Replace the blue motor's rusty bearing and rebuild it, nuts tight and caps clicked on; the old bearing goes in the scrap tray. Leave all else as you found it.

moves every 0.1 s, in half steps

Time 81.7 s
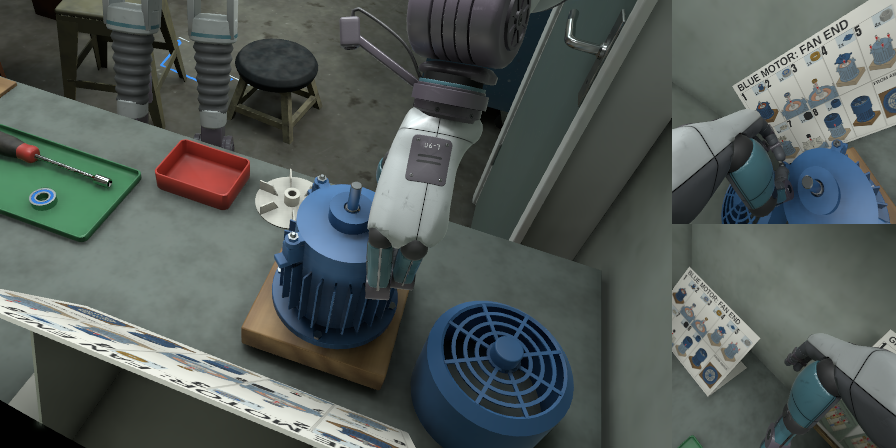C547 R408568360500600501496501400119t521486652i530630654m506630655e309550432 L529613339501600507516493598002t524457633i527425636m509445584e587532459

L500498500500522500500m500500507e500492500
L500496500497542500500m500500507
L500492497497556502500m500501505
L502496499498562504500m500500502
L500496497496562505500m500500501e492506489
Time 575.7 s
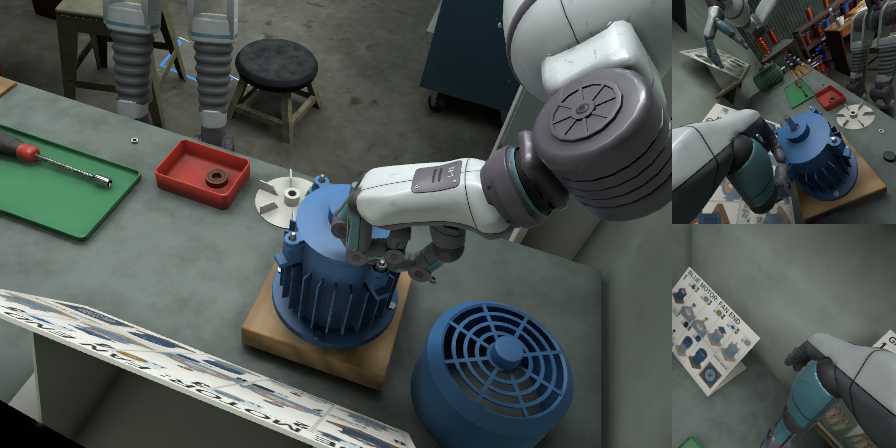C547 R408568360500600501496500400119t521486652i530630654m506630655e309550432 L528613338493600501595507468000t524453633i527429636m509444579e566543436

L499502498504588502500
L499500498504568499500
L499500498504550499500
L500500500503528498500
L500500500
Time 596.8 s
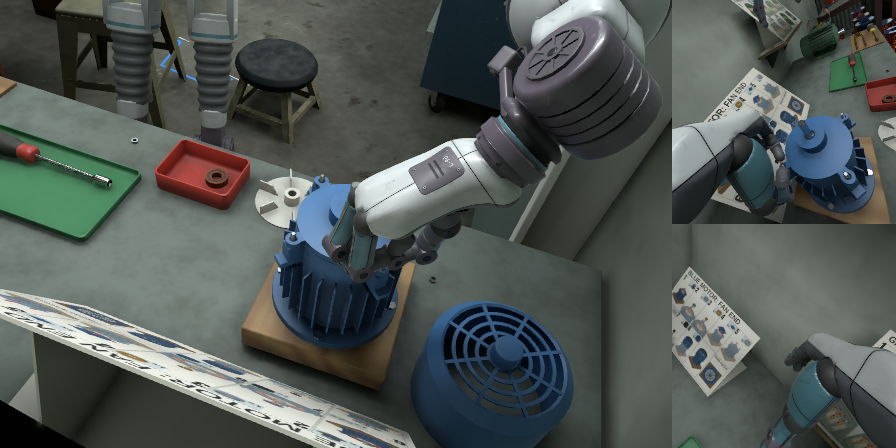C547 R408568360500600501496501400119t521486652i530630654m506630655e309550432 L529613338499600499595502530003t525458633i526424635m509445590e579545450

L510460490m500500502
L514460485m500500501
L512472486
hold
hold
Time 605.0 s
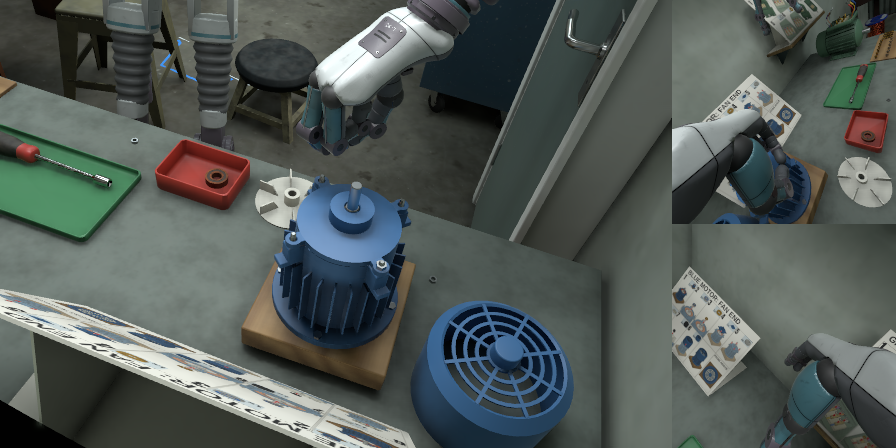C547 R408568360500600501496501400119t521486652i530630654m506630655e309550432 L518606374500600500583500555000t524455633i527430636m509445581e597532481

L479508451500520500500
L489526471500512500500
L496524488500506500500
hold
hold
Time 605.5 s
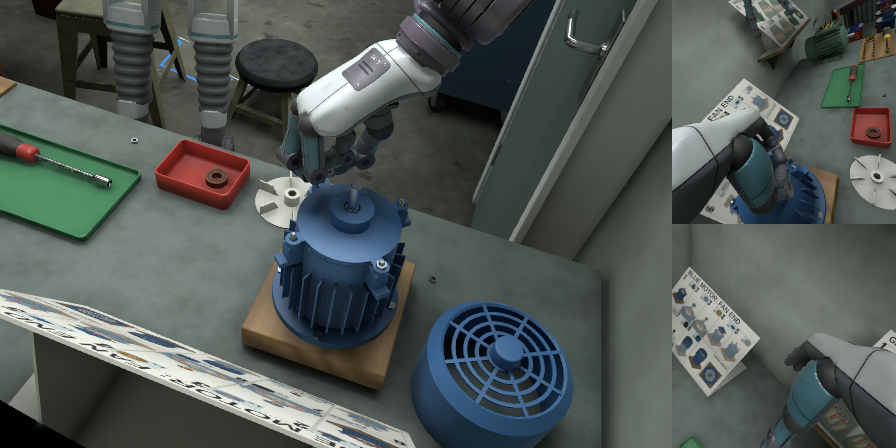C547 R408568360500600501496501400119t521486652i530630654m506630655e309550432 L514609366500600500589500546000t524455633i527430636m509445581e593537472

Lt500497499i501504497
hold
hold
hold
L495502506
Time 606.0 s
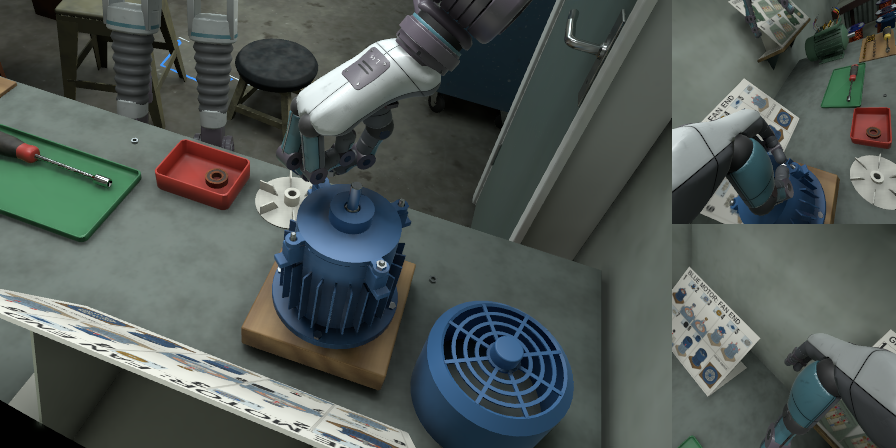C547 R408568360500600501496501400119t521486652i530630654m506630655e309550432 L514609366500600500589500546000t524456634i528431634m509445581e593536472

L491506511
L491510511
L493510507
hold
L500502500
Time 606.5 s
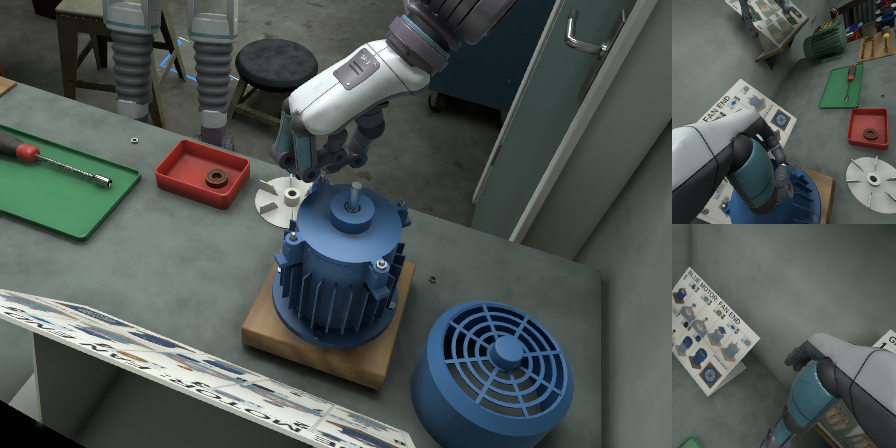C547 R408568360500600501496501400119t521486652i530630654m506630655e309550432 L513611369500600500589500546000t524456634i528431634m509445581e593537473

hold
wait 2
L500502500
hold
L498502501
L498502501
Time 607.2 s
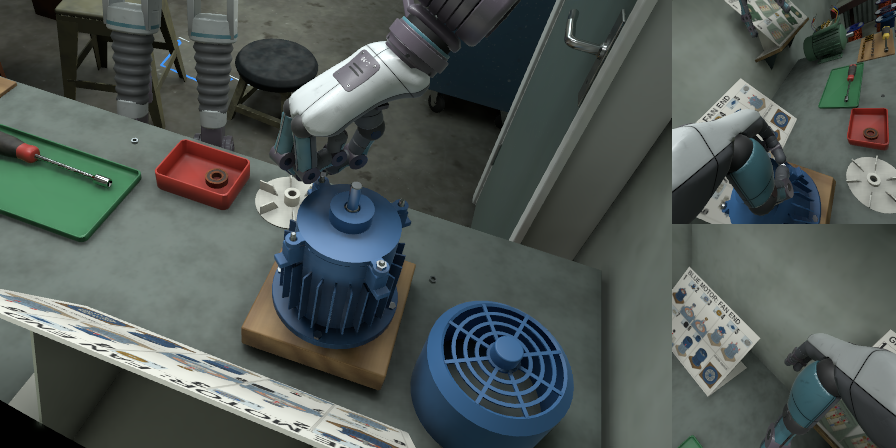C547 R408568360500600501496501400119t521486652i530630654m506630655e309550432 L512611369500600500589500546000t524456634i528431634m509445581e593537473

L497504500
hold
L500502497
L502502496t500496498i500503499
L503502498
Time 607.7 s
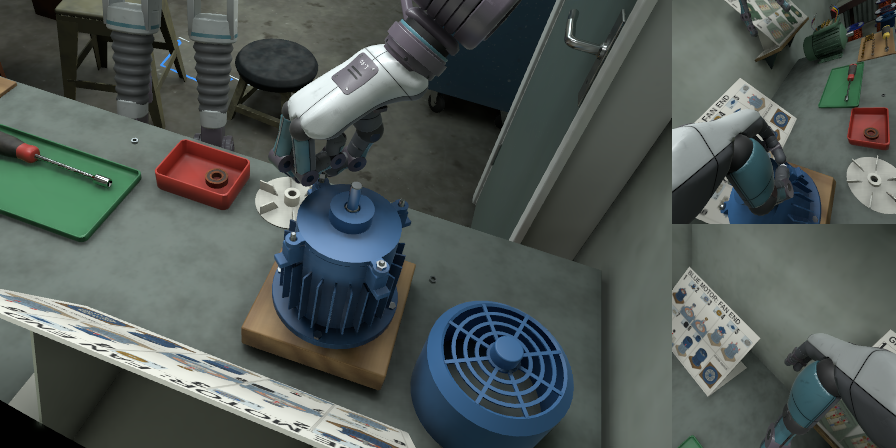C547 R408568360500600501496501400119t521486652i530630654m506630655e309550432 L512612368500600500589500546000t524456634i527431634m509445581e593537472

L504500502
hold
L501500504t501496498
L499502506
L496502505
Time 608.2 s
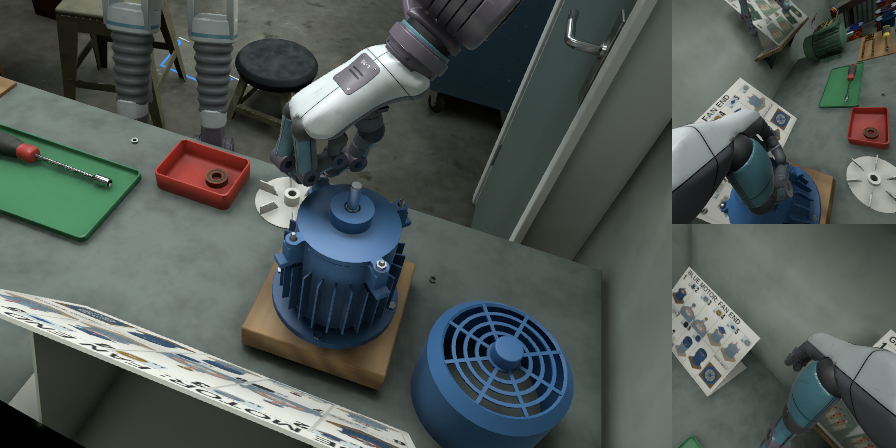C547 R408568360500600501496501400119t521486652i530630654m506630655e309550432 L513612368500600500589500546000t524455633i527430635m509445581e593537473

L497502502
L497500500
hold
L499502498
L500502497
L502502499
L503502500
hold
L502502503
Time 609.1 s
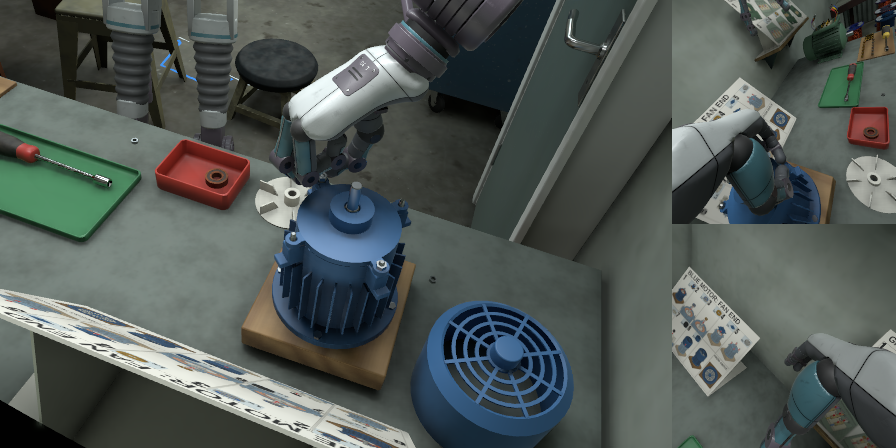C547 R408568360500600501496501400119t521486652i530630654m506630655e309550432 L513612368500600500589500546000t524455633i527430635m509445581e593537472

L501504504
L498504504
L497504502
L497504500
hold
L500504500
hold
hold
L500504500
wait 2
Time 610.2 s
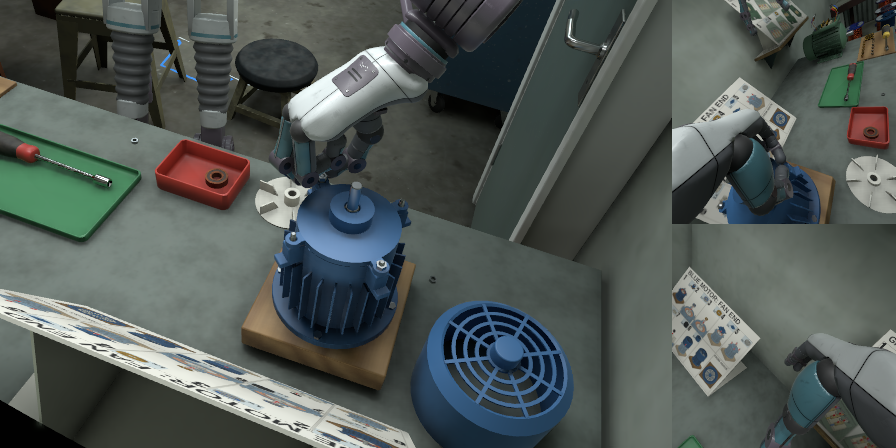C547 R408568360500600501496501400119t521486652i530630654m506630655e309550432 L512613369500600500589500546000t524455633i527430635m509445581e593538472

L501504502500506500500
L503504500502518499500
L503504500502548496500
L500504500503576493500e466516439
L497504500501590492500
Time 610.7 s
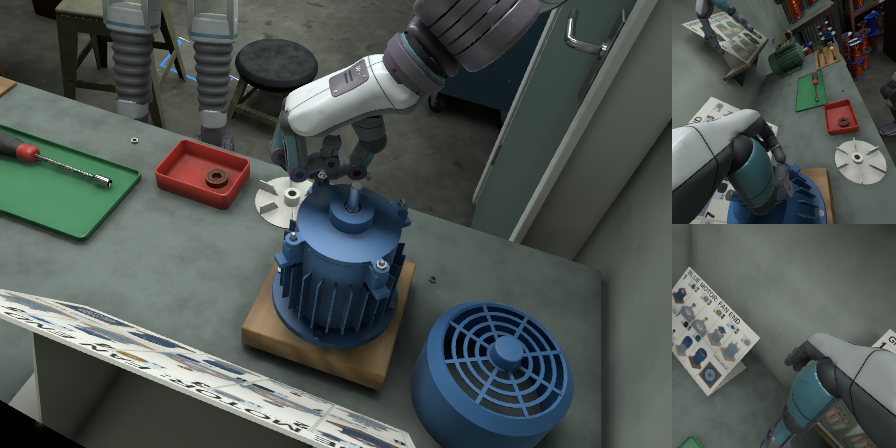C547 R408568360500600501496500400119t521486652i530630654m506630655e309550432 L513613369503600500600497506000t524454633i527429635m509445581e589540465

L497502500500590493500
L497502500501576494500e459510436
L497502500502558496500
L500502500502532496500
L500502500502512499500
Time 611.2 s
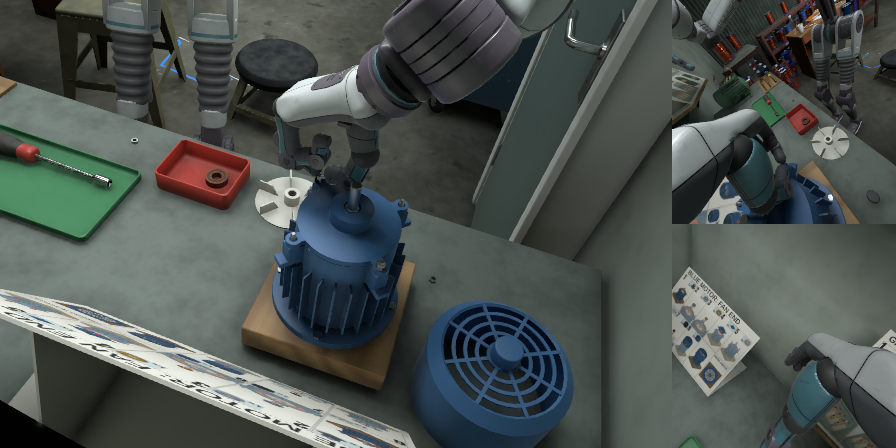C547 R408568360500600501496501400119t521486652i530630654m506630655e309550432 L512613369506600497589493455000t524455633i527430635m509445581e580542452

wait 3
Lt500498499i500503498
Lt500499500i500501500
Lt500501500i500499500
hold
Lt500501500i500498500
Lt500502500
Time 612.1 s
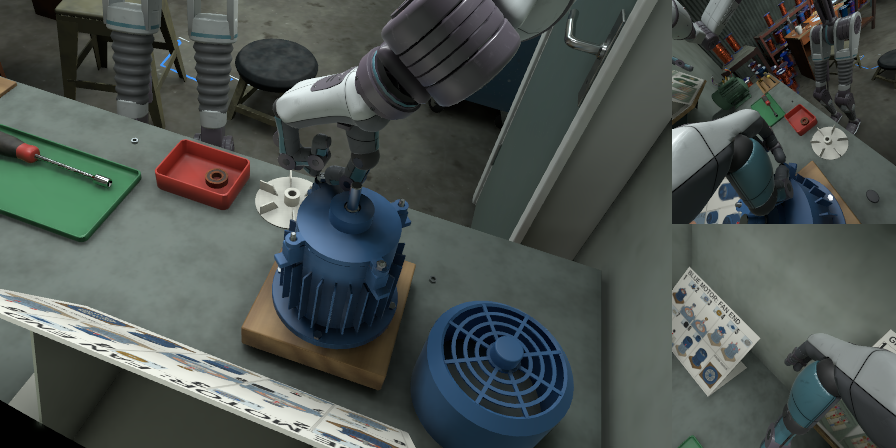C547 R408568360500600501496501400119t521486652i530630654m506630655e309550432 L512613369506600497589493455000t524456633i527428635m509445581e580543451

Lt500502500i500498500
Li499498500m500501504
Lm500500507
Li500499500m500501509
Lm500500507
Lm500500505
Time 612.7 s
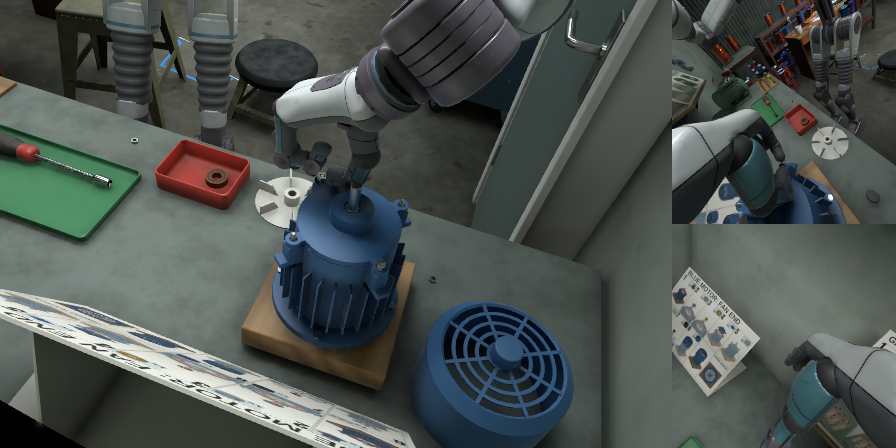C547 R408568360500600501496501400119t521486652i530630654m506630655e309550432 L512613369506600497589493455001t524458633i527426635m509446590e580543451

L500500500500498500500
L500496500500492500500
L500492500500482500500
L502492499500450503500
L504494499501416504500e545484566
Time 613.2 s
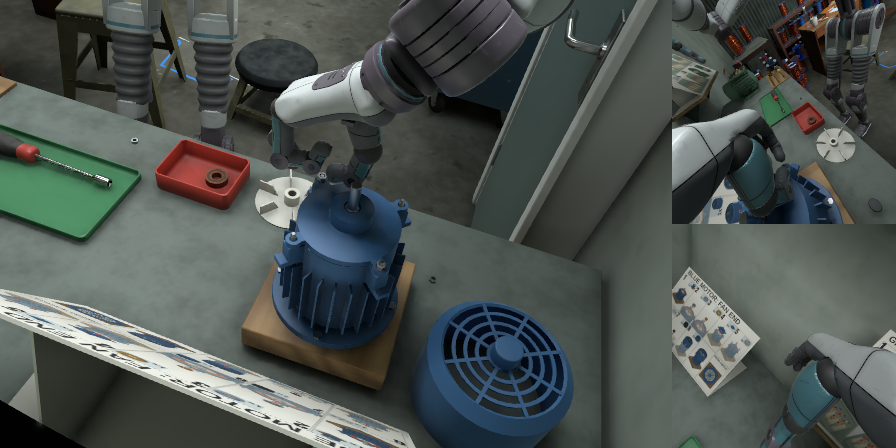C547 R408568360500600501496501400119t521486652i530630654m506630655e309550432 L512612368506600498596494473002t524458633i527426635m509446592e583542455

L507496503500404507500
L507496503497404510500
L504500502494412509500
L501500502493428507500e532476561
L501500502495438506500
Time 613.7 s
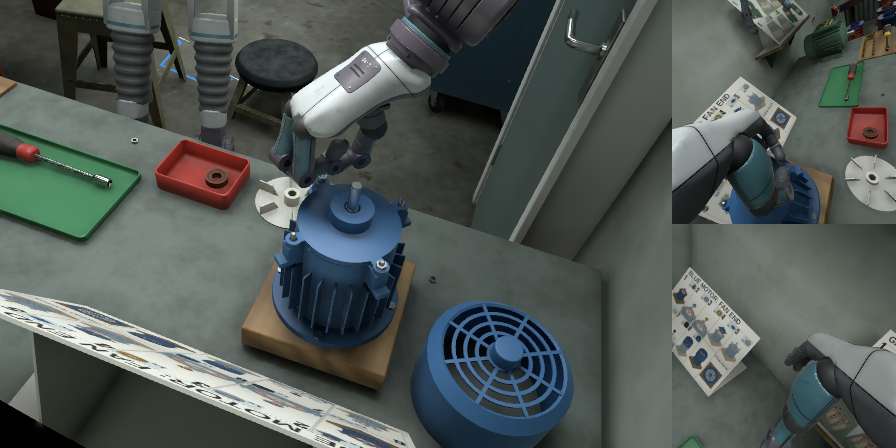C547 R408568360500600501496501400119t521486652i530630654m506630655e309550432 L513611369500600500586500552002t524458633i527426635m509446592e594537474

L501500502495440504500
L501502504495442504500
L501500504494444502500
L501500504494444502500e506518525
L500500503494444502500e502534520
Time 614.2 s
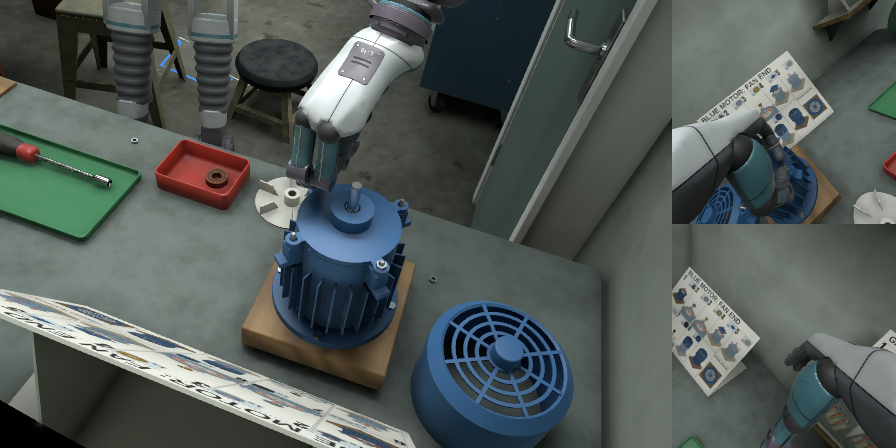C547 R408568360500600501496501400119t521486652i530630654m506630655e309550432 L513611369498600497547504588002t524458633i527426635m509446592e597536482

L500504503494442499500e497538510
L500504500494436499500
L499502498494432499500
L498506501496442498500
L497504500498458497500
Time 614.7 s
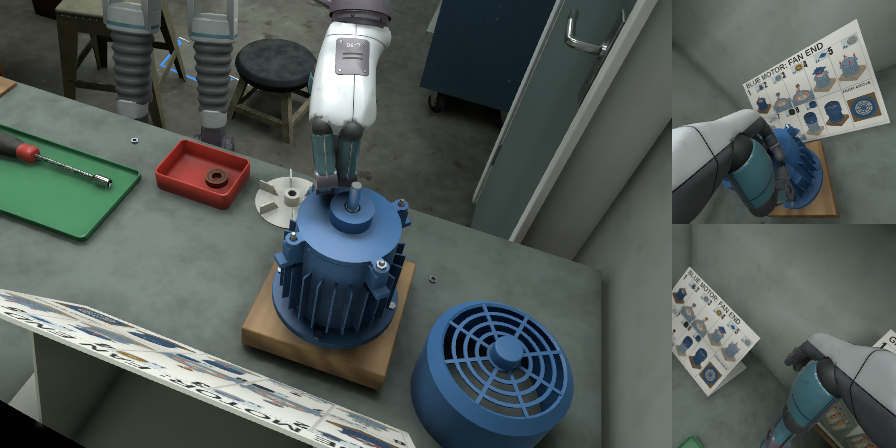C547 R408568360500600501496501400119t521486652i530630654m506630655e309550432 L513612370499600492492507599002t524458633i527426635m509446592e595545480

L500500500498478497500
L500500500
hold
hold
hold
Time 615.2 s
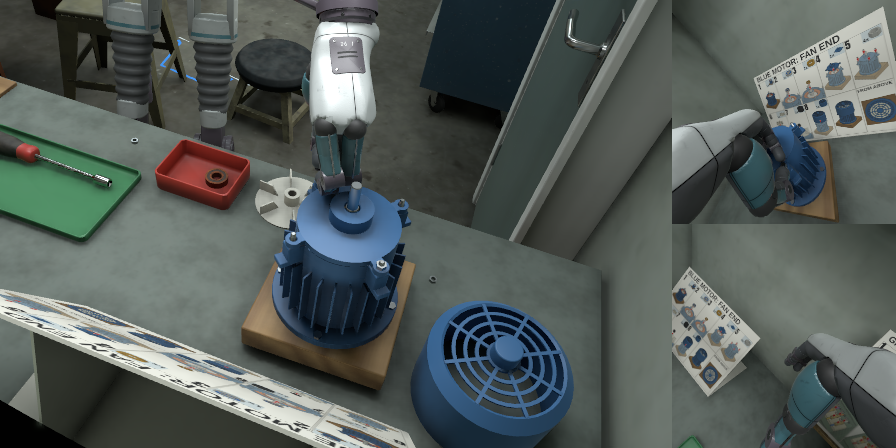C547 R408568360500600501496501400119t521486652i530630654m506630655e309550432 L513612370501600491483509598002t524458633i527426635m509446592e593547478

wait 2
L500502500t500496500i500503500
L499502498t500495500i500505500
Lt500495500
Lt500496500i500499500
Lt500501499i500501499
Lt501499498i501503498m500500498
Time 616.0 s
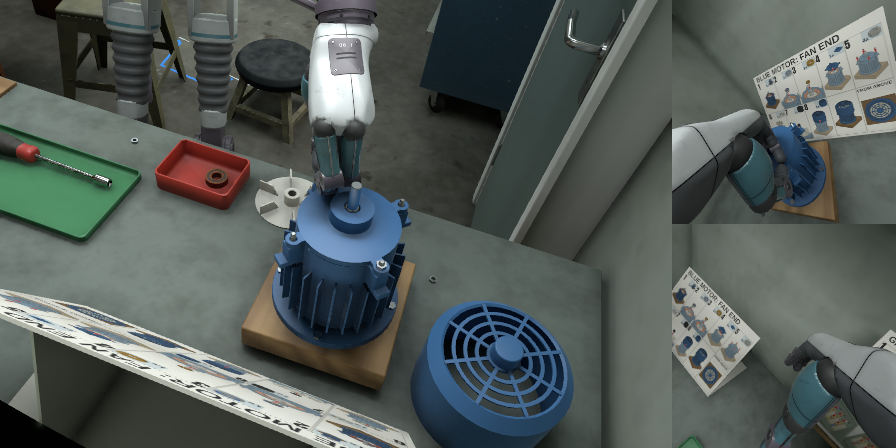C547 R408568360500600501496501400119t521486652i530630654m506630655e309550432 L513612369501600491483509598000t524454633i527428635m509446592e593547478

L500502500t501499498i501505498m500501496
Li501504499
Lt500498500i500503499m500500496
Lm500500496
L498502501502506499500t500498499m500500496
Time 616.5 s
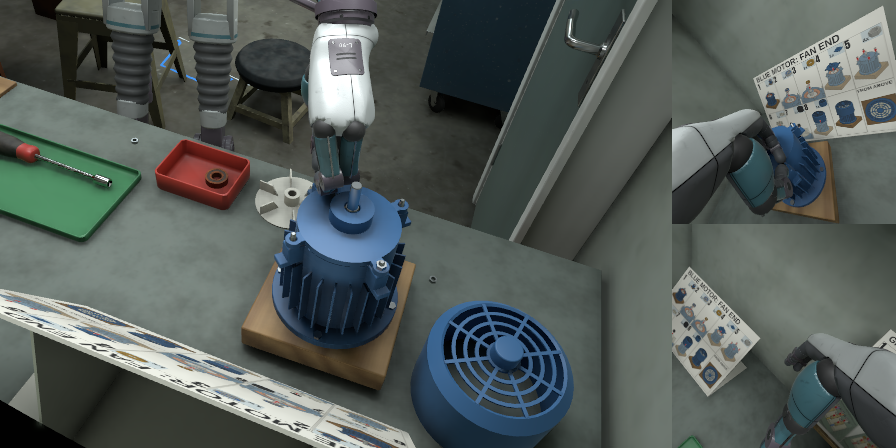C547 R408568360500600501496501400119t521486652i530630654m506630655e309550432 L513613369501600492483509598000t524454633i527429636m509446586e593547478

L500502500502516499500i501504498m500500496
L500502500501538502500
L503502500503560500500m500499497
L503502500503568500500t501497499
L503502500504564502500m500499498
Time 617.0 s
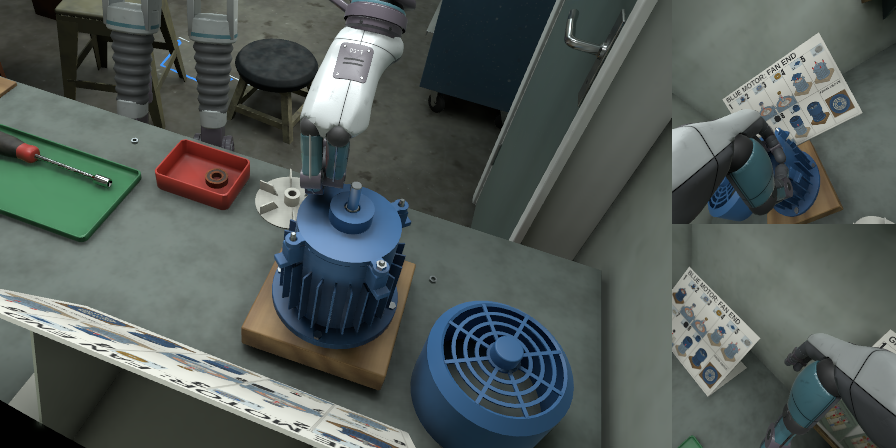C547 R408568360500600501496501400119t521486652i530630654m506630655e309550432 L513613369499600494528506596000t524454632i527429635m509445582e596542482

L502502499504558502500e506476501
L502500499503556500500
L502500499503558500500
L502500499504558499500
L500500500503560498500
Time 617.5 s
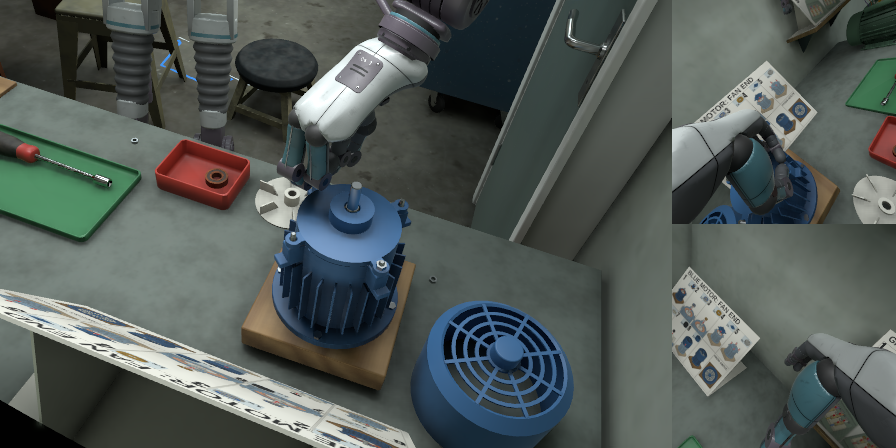C547 R408568360500600501496501400119t521486652i530630654m506630655e309550432 L513613369499600498573502568000t524454633i527429635m509445581e596540480

L499502498505566496500
L499502498505570496500e475516449
L499502498504578495500
L497502500503586493500
L498502501503588493500
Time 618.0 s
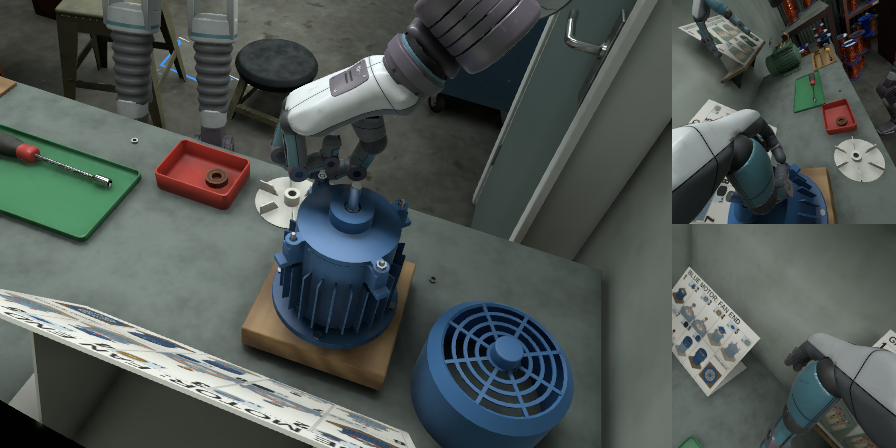C547 R408568360500600501496501400119t521486652i530630654m506630655e309550432 L513613369503600499600497503000t524454633i527429635m509445581e588545466

L498502501503582493500e456512428
L498500501501568494500
L498500501501552494500
L498500501501532494500
L500500500500514497500
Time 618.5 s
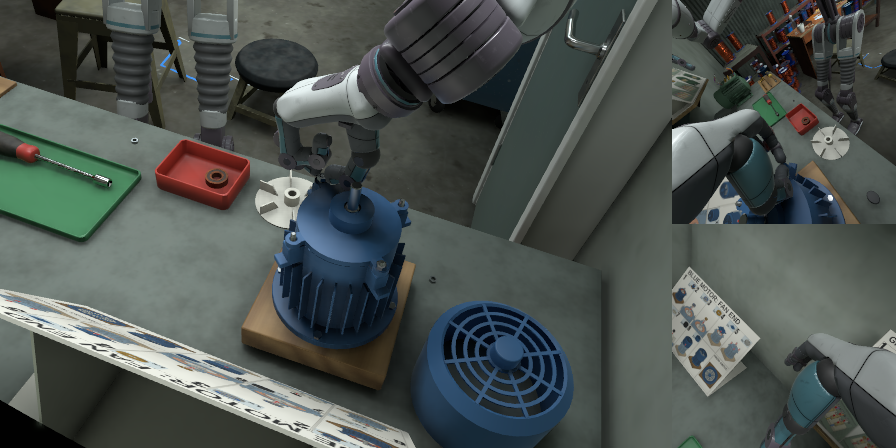C547 R408568360500600501496501400119t521486652i530630654m506630655e309550432 L512613369506600497589493456000t524455633i527430635m509445581e580547453

hold
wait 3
L502500499t500498499i500501499
Lt500499500i500501500
L502500499500494500500t500501500i500499500
L502500499500482500500
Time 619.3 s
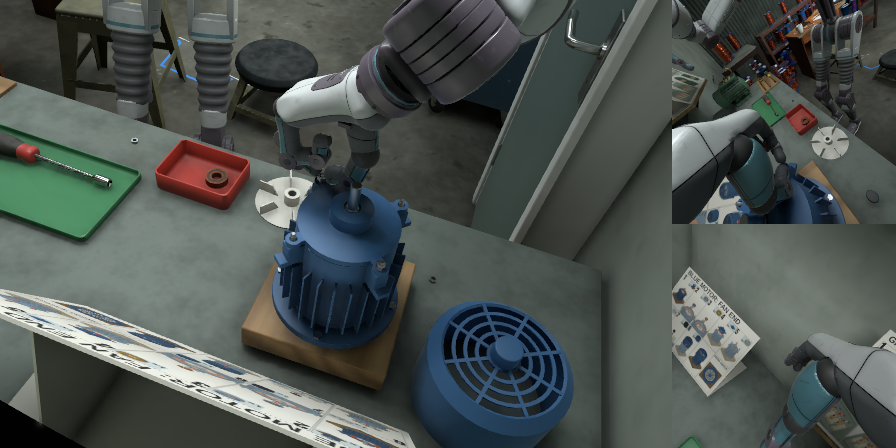C547 R408568360500600501496501400119t521486652i530630654m506630655e309550432 L512613369506600497590493457000t524455633i527429635m509445581e580547453

L503496498501448502500t500502500i500499500
L503492498502416506500t500502500i500498500e545486566
L504494502499404508500t500502500e553476580
L505496504497404510500i500498500m500500501
L502500503496412508500m500501505
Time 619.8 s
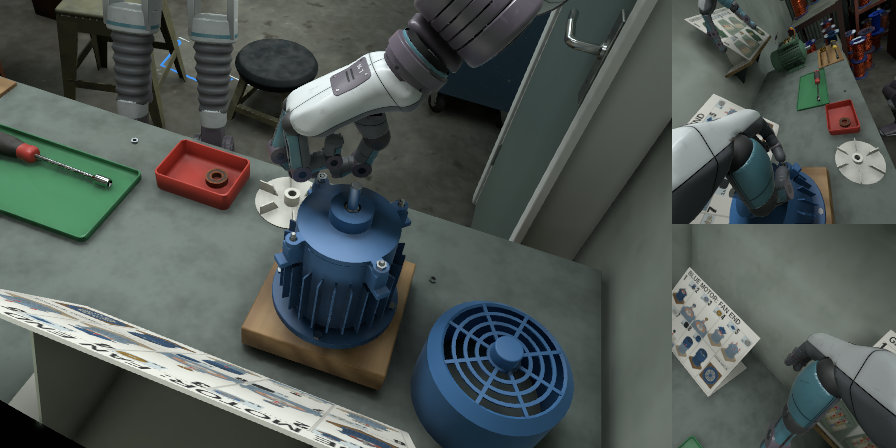C547 R408568360500600501496501400119t521486652i530630654m506630655e309550432 L513612368503600501597497526001t524457633i527426635m509445581e590543468

L500500503493426507500m500500507
L497500502493434507500m500501509
L500500503495438506500i499500500
L500500503495440504500m500500504
L500502503494440502500m500500502
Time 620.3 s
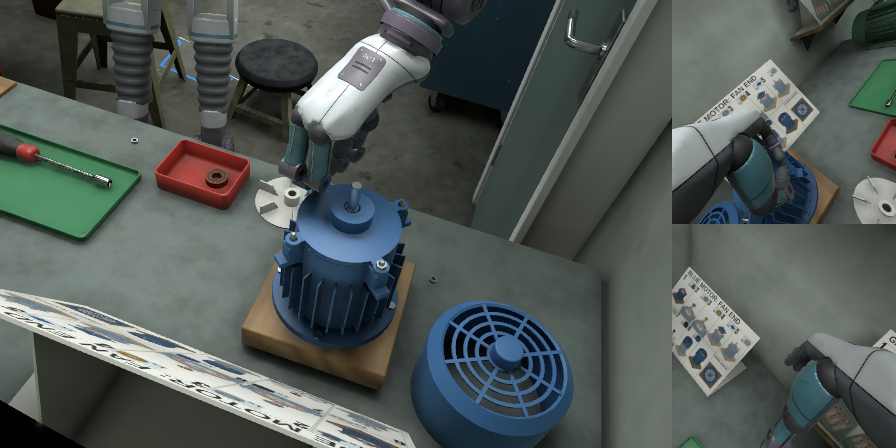C547 R408568360500600501496501400119t521486652i530630654m506630655e309550432 L513612369498600498562502578001t524458633i527426636m509446591e596539480

L498502504494440502500e505520524
L498500504494442502500e500540520
L498504504496438501500
L498504501494430499500
L497502500493434497500
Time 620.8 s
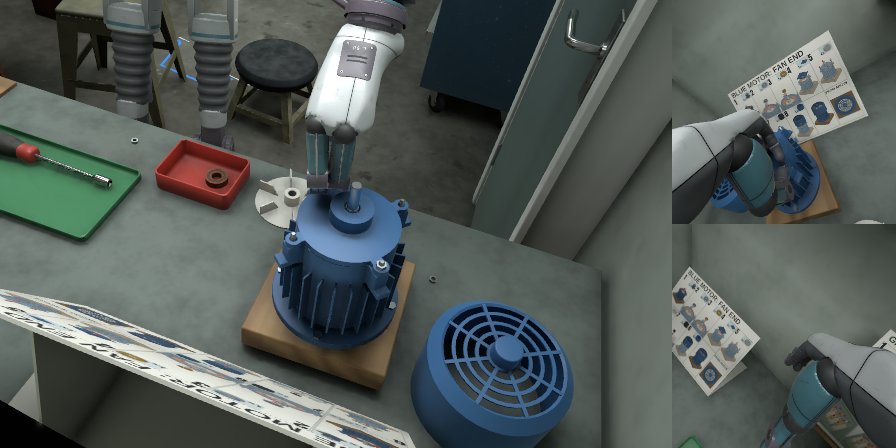C547 R408568360500600501496501400119t521486652i530630654m506630655e309550432 L513612369498600494509506599001t524458633i527426636m509446592e595546483

L496504501496448498500
L497504502498468497500
L498504501498486497500
hold
hold
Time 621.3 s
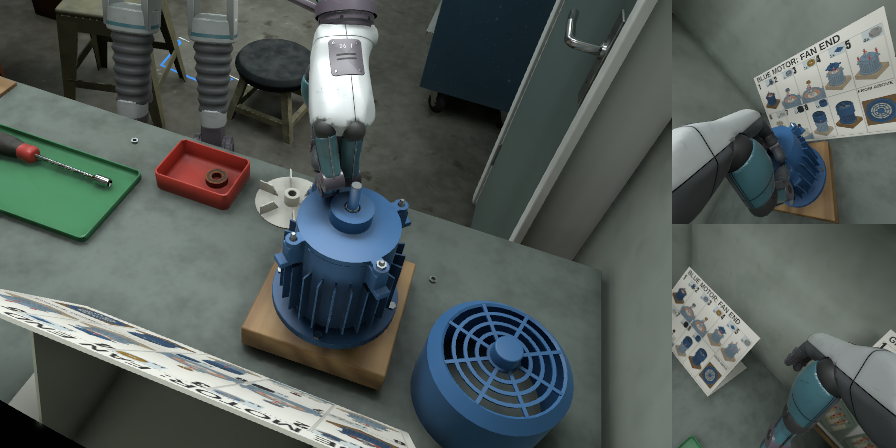C547 R408568360500600501496501400119t521486652i530630654m506630655e309550432 L513613369501600491482509598001t524458633i527426636m509446592e593552479

L500500500502500499500
hold
hold
hold
hold
L498500501t500497500i500504500
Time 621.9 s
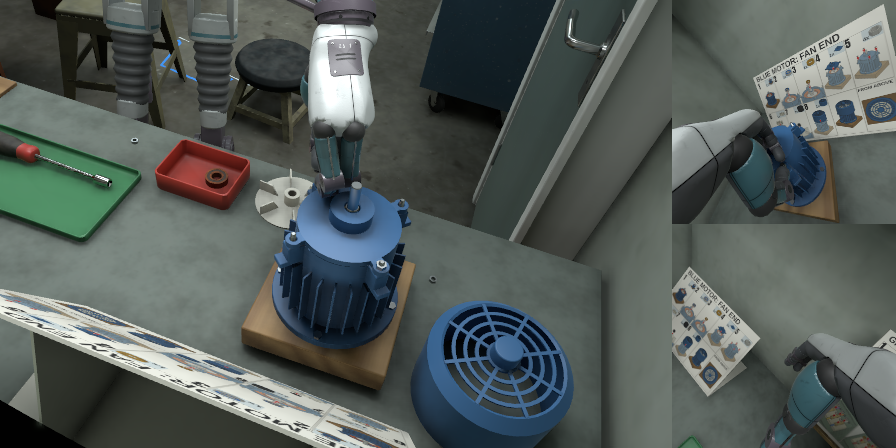C547 R408568360500600501496501400119t521486652i530630654m506630655e309550432 L513613369502600492482509598001t524458633i527426636m509446592e593552479

Lt500495500i501505500
Li501505500
L500500500500502500500t500496500i500500499
L500500500500506500500t500501500i500501499
L500502500500516500500t501498499i501504498
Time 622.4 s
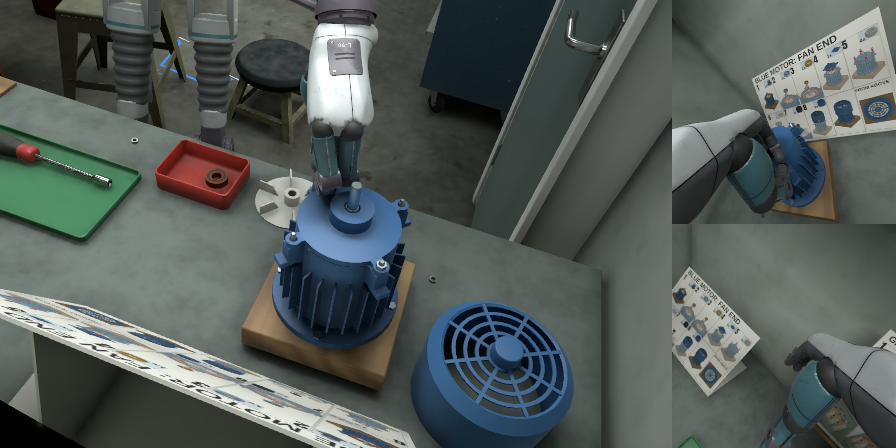C547 R408568360500600501496501400119t521486652i530630654m506630655e309550432 L513613369501600492486509599000t524454633i527428636m509446592e593552479

L502502499503540500500t501496497i501508497m500500497
L502502499506562501500t501493496i501509496m500501496
L503502500504570502500
L503502500503566500500i502509496m500500496
L503500498503560500500m500500496e504474499
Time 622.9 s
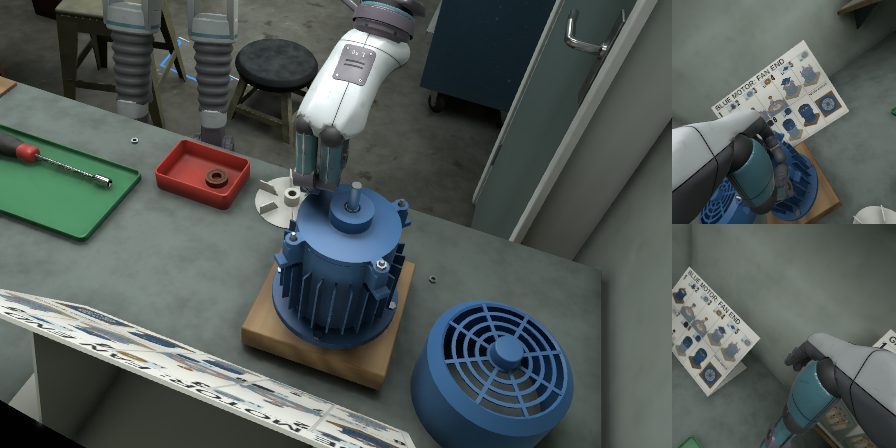C547 R408568360500600501496501400119t521486652i530630654m506630655e309550432 L513613369499600495540505592000t524454633i527429636m509447587e596545483

L503500498503558500500m500500496
L503500498504560499500m500500496
L502502499504562499500
L500500497504564499500m500500496
L500500497503564498500
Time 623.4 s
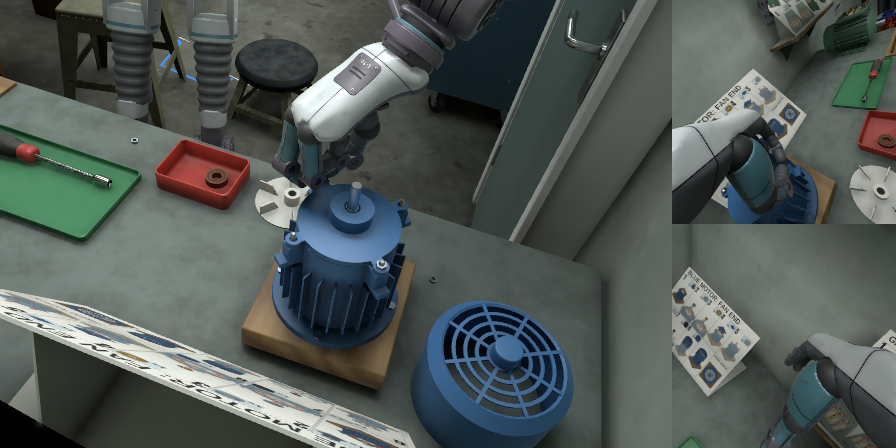C547 R408568360500600501496501400119t521486652i530630654m506630655e309550432 L513613369499600499583501555000t524454633i528430636m509447581e594545478

L500500497504570495500m500499498
L500502497504582492500
L500502497504592492500m500498499e455524421
L499502498503590493500
L499502498501582494500
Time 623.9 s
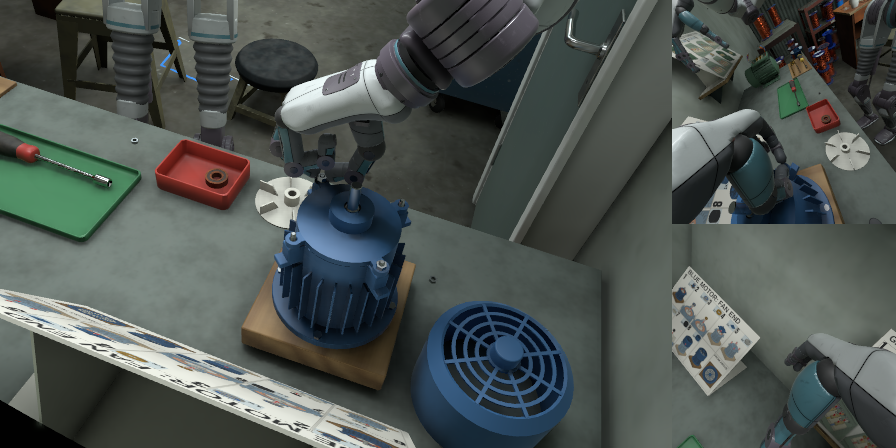C547 R408568360500600501496501400119t521486652i530630654m506630655e309551432 L512613369504600498598495481000t524454633i528430636m509445579e584551461

L500500500501564494500
L502500499501544494500
L502500499500524497500
hold
hold
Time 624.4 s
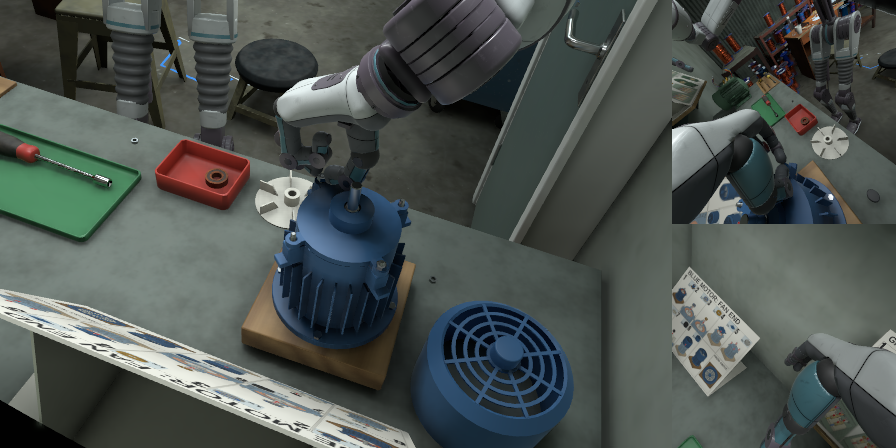C547 R408568360500600501496501400119t521486652i530630654m506630655e309550432 L512613369506600496589493455000t524454633i528430636m509445579e579553454

Lt501494497i501506497
Lt500498499i500502499
Lt500501500i500499500
hold
Lt500502500i500499500
Lt500502500i500499500
Lt500503500i500497500
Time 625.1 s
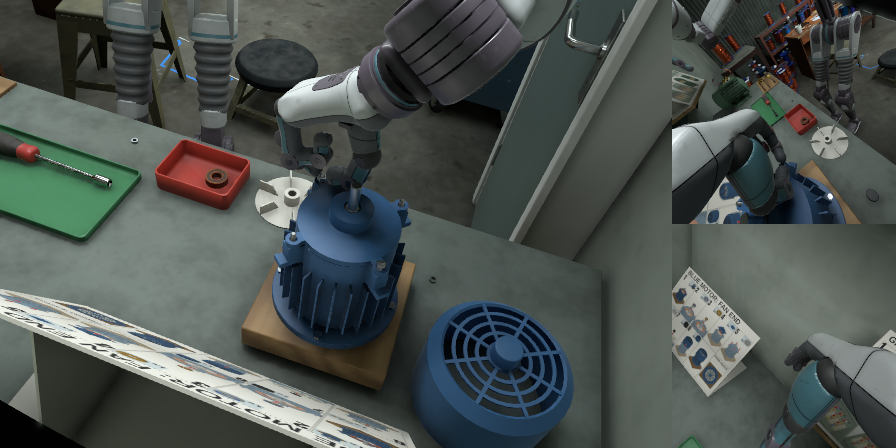C547 R408568360500600501496501400119t521486652i530630654m506630655e309550432 L513613368506600497589493455000t524456633i528428636m509445579e579553453

Lt500502500
Lm500500501
Li499499500m500501506
L500500500500498500500m500500507
L500500500500492500500m500500507
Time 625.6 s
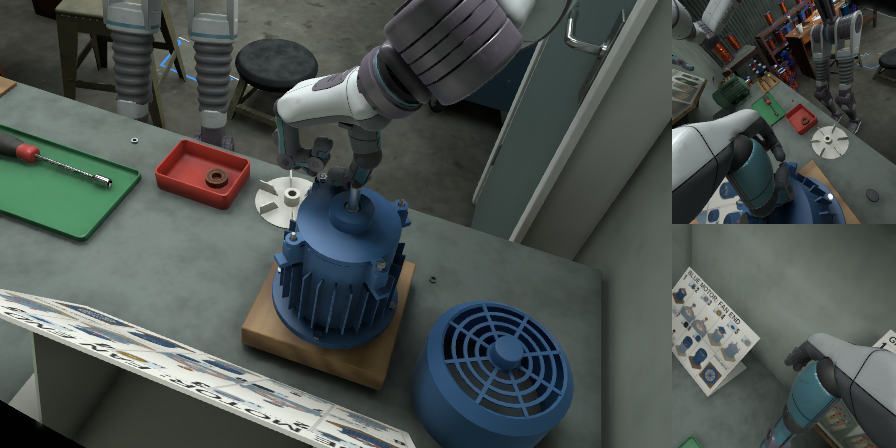C547 R408568360500600501496501400119t521486652i530630654m506630655e309550432 L513613368506600497590493456002t524458633i527425636m509445585e579553453

L500500500500482500500m499500507e510492510
L502496499501450502500m499501506
L502492499502416506500m500501505
L504494502499404508500m500500502e554478582
L505496504497404510500m500500501
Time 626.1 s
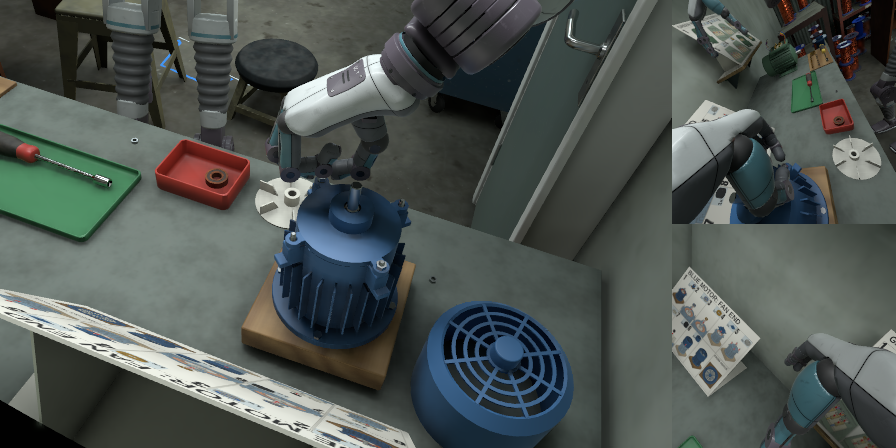C547 R408568360500600501496501400119t521486652i530630654m506630655e309550432 L513612368504600501598496517002t524458633i527425636m508446592e587550465

L504498505496412508500
L502500503495424506500
L500502503493432507500
L500502503493434507500
L501502504495436504500e514502539
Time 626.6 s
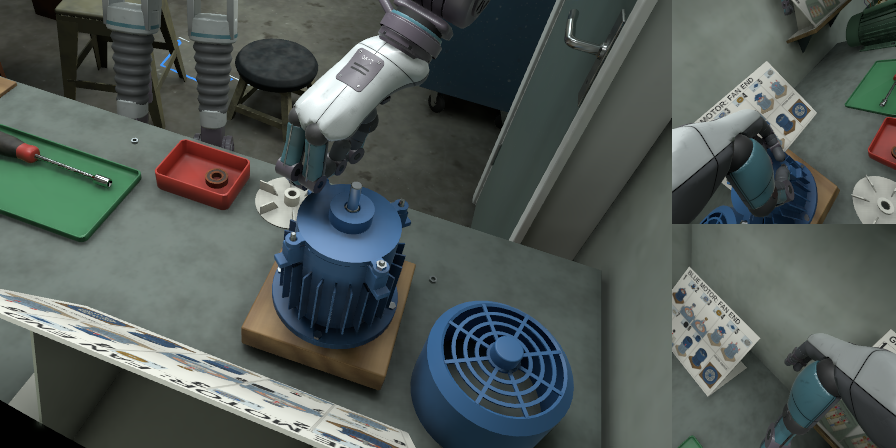C547 R408568360500600501496501400119t521486652i530630654m506630655e309550432 L513612369498600499565502576002t524458633i527425636m508446593e595543480

L501500504494438502500e506524533
L498502504494438502500e500540527
L498502504494436502500e493550517
L498500501494430499500
L498506501495428496500
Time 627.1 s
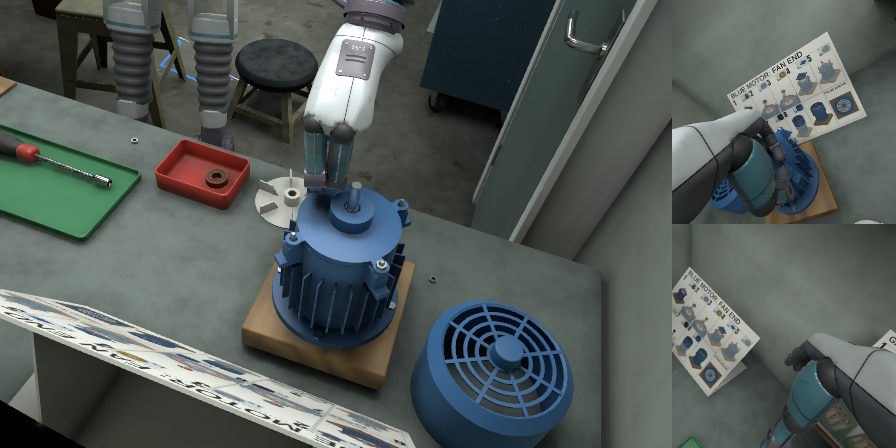C547 R408568360500600501496501400119t521486652i530630654m506630655e309551432 L513612369498600494509506599002t524458633i527425636m508446593e594553485

L499504498495438496500
L498504501496456498500
L498502501498476497500
L501502502
hold
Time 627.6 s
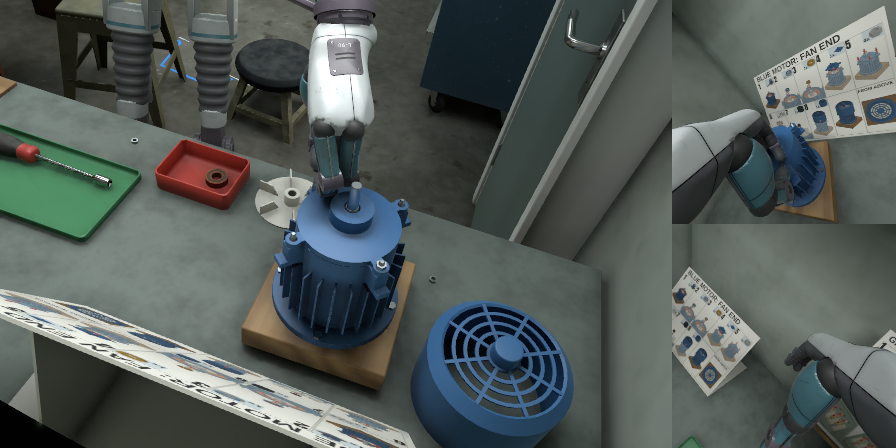C547 R408568360500600501496501400119t521486652i530630654m506630655e309550432 L513613369501600491482509598002t524458633i527425636m508446593e590561482

hold
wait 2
Lt500497500i500504500
Lt500495500i500506500
hold
L500502500t500496500i500501499
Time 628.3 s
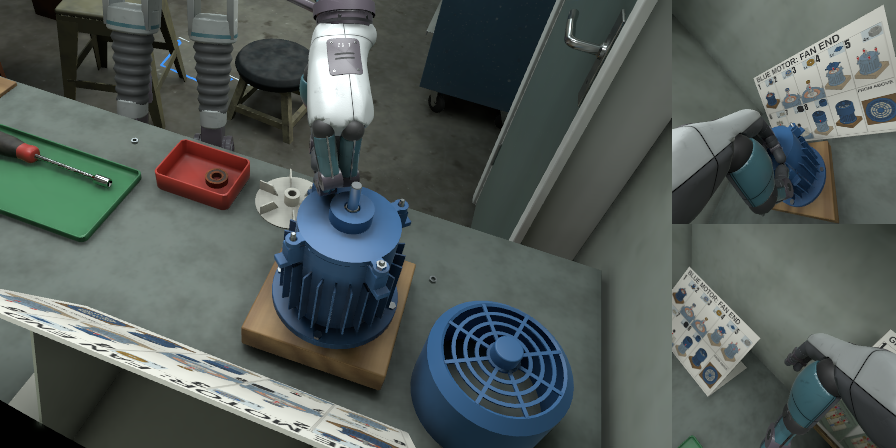C547 R408568360500600501496501400119t521486652i530630654m506630655e309550432 L513612369502600491482509598000t524454633i527429637m508446593e590561482

Lt500497500
Lt501500499i501504498
Lt501497497i501507497m500500497
Lt501495496i502510495m500501496
Lt501493496i502510495
Lm500500496
